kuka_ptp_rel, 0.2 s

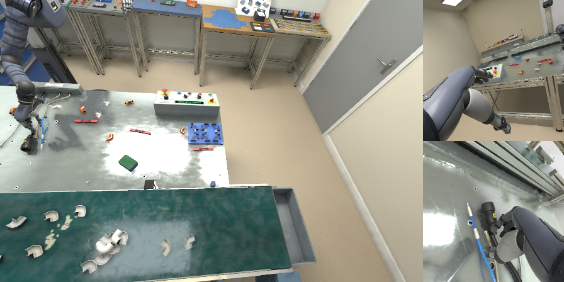R joints -33 28 63 93 7 -85 69, 65 -740 85, 0 0 -100, -52 -85 0, 19, tips 15 23 124, 15 70 125, 6 44 74, -10 40 66, -22 39 59. L joints 41 57 -31 92 127 -71 -48, 502 220 328, -11 -57 -82, -37 78 -50, 96, tips 15 12 123, 21 -106 124, 4 -106 125, -13 -107 122, -28 -104 102. Torso joints 761. Base. Camera 880 -1506 1011, 18 53 -83, 98 -14 13

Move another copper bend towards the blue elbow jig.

R: PTP_REL {A1 -0.56, A2 -1.37, A3 1.04, A4 1.86, A5 -0.50, A6 -1.64, A7 0.84}
R: GRIP(18.8)
L: PTP_REL {A1 0.09, A2 -0.12, A3 -0.06, A4 -0.23, A5 -0.04, A6 -0.10, A7 -0.05}
